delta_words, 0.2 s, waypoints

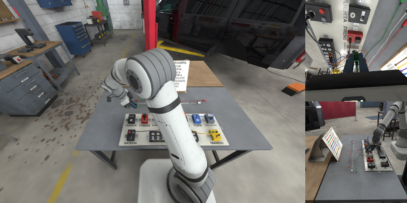R -124 523 466, 46 88 11, -24 0 97, 13. Base. Head 0 46. Camera 1561, 0 72 70, 100 0 0

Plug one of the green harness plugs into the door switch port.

R left 40 down 32 near 12 tipaway 1 cw 3 tipright 5 close 13 B500500500
